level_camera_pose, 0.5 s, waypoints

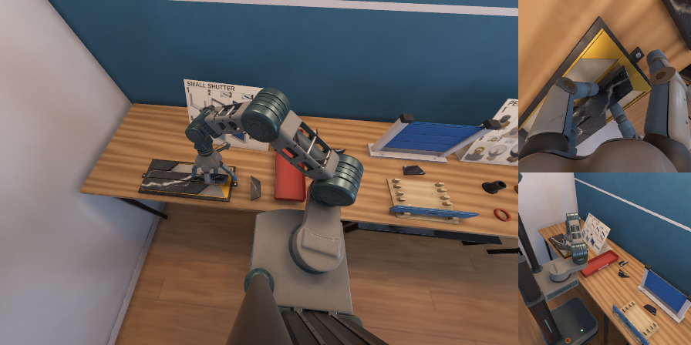R -207 717 344, -1 98 -20, -10 -20 -97, 34, tips 0 -27 157, 98 0 155, 0 27 157, -97 0 156. Base. Head 6 63. Camera 1533, 0 89 45, 100 0 0
R448679336499598480490480403034t500500500i500500500m500500500r500500500 B500500500 E500500

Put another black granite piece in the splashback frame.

R447682336499598480490480403020t500504499i507500496m500494498r492500496 E499500
